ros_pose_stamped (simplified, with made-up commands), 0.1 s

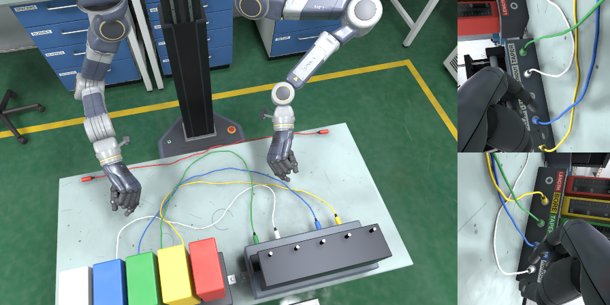R 534 -288 78, 62 -45 -64, 59 80 1, 12, tips 15 28 124, 16 66 125, 6 44 73, -10 40 66, -21 39 59. L 535 217 78, 63 43 -65, -57 82 -1, 11, tips 15 -28 124, 16 -66 126, 6 -43 73, -10 -41 65, -21 -39 58. Base. Camera 878 -53 943, -46 11 -88, 22 97 0
right_pose: {position: {x: 0.5339, y: -0.2882, z: 0.0777}, orientation: {x: 0.284, y: 0.860, z: -0.130, w: 0.404}}
right_gripper: {position: 0.0124}
right_thumb: {thumb_x: 0.0154, thumb_y: 0.0278, thumb_z: 0.1240}
right_index: {index_x: 0.0156, index_y: 0.0664, index_z: 0.1250}
right_middle: {middle_x: 0.0065, middle_y: 0.0440, middle_z: 0.0729}
right_ring: {ring_x: -0.0101, ring_y: 0.0401, ring_z: 0.0656}
right_little: {little_x: -0.0214, little_y: 0.0393, little_z: 0.0588}
left_pose: {position: {x: 0.5354, y: 0.2174, z: 0.0775}, orientation: {x: -0.272, y: 0.865, z: 0.121, w: 0.403}}
left_gripper: {position: 0.0115}
left_thumb: {thumb_x: 0.0151, thumb_y: -0.0281, thumb_z: 0.1239}
left_index: {index_x: 0.0155, index_y: -0.0658, index_z: 0.1255}
left_middle: {middle_x: 0.0062, middle_y: -0.0432, middle_z: 0.0735}
left_ring: {ring_x: -0.0100, ring_y: -0.0412, ring_z: 0.0646}
left_little: {little_x: -0.0214, little_y: -0.0388, little_z: 0.0583}
base: {forward: 0.0000, left: 0.0000, turn_left: 0.000}

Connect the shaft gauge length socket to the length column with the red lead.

right_pose: {position: {x: 0.4931, y: -0.3163, z: 0.0750}, orientation: {x: 0.366, y: 0.829, z: -0.173, w: 0.387}}
right_gripper: {position: 0.0128}
right_thumb: {thumb_x: 0.0152, thumb_y: 0.0279, thumb_z: 0.1240}
right_index: {index_x: 0.0156, index_y: 0.0662, index_z: 0.1249}
right_middle: {middle_x: 0.0065, middle_y: 0.0441, middle_z: 0.0735}
right_ring: {ring_x: -0.0101, ring_y: 0.0401, ring_z: 0.0661}
right_little: {little_x: -0.0209, little_y: 0.0394, little_z: 0.0595}
left_pose: {position: {x: 0.4978, y: 0.2600, z: 0.0748}, orientation: {x: -0.343, y: 0.839, z: 0.159, w: 0.391}}
left_gripper: {position: 0.0114}
left_thumb: {thumb_x: 0.0149, thumb_y: -0.0281, thumb_z: 0.1239}
left_index: {index_x: 0.0158, index_y: -0.0647, index_z: 0.1255}
left_middle: {middle_x: 0.0062, middle_y: -0.0433, middle_z: 0.0741}
left_ring: {ring_x: -0.0100, ring_y: -0.0403, ring_z: 0.0652}
left_little: {little_x: -0.0213, little_y: -0.0390, little_z: 0.0590}
